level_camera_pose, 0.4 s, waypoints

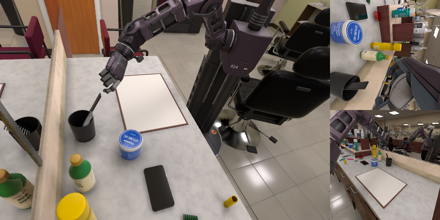R -143 387 457, -68 71 -20, 27 0 -96, 34, tips 13 8 92, 13 72 93, 5 37 60, -9 34 52, -18 33 48. Camera 622, 12 71 69, 99 -17 0
R464597364432571480527500404034t500500500i500500500m500500500r500500500l500500500

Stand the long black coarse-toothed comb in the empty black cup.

R472587366432571481527500404034m500500503r500500503l500500502
